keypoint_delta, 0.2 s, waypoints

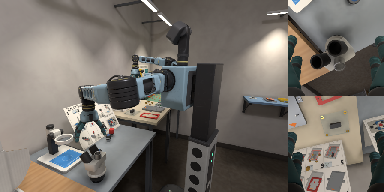R -75 182 1305, 0 100 0, -62 0 -78, 112, tips 19 -66 131, 19 66 131, -19 66 131, -19 -66 131. L -267 357 669, 0 100 1, 86 0 52, 112, tips 19 66 131, 19 -66 131, -19 -66 131, -19 66 131. Base. Camera 559, 0 22 97, 100 -1 0

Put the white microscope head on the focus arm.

R500500500499500500499500500 L521500467468500537537501461t500500500i500500500m500501500r500500500 B500500500
